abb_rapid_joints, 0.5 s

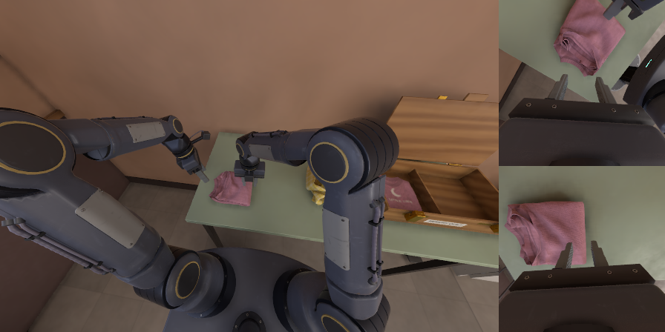R joints -47 48 -12 92 -9 54 39, 417 68 62, 1 0 -100, 8 -100 0, 35. L joints -5 11 -15 110 0 58 -69, 392 245 123, 1 -29 -96, -85 -50 14, 53. Torso joints 424. Base. Camera 47 13 651, 61 9 -79, 15 -99 0
T_ROB_R: MoveAbsJ [-46.9,48.0,-12.0,91.7,-8.9,53.6,39.4], vmax, fine, tool0;
T_ROB_R: g_MoveTo 34.5;
T_ROB_L: MoveAbsJ [-4.6,11.4,-15.2,110.0,-0.3,57.7,-68.5], vmax, fine, tool0;
T_ROB_L: g_MoveTo 53.2;
Set_torso [424.2];
Set_base [0.0,0.0,0.0];

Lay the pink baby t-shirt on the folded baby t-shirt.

T_ROB_R: MoveAbsJ [-46.8,50.1,-12.3,92.6,-8.6,50.5,40.9], vmax, fine, tool0;
T_ROB_L: MoveAbsJ [-0.9,15.5,-13.7,108.9,9.5,55.9,-93.7], vmax, fine, tool0;
T_ROB_L: g_MoveTo 57.2;
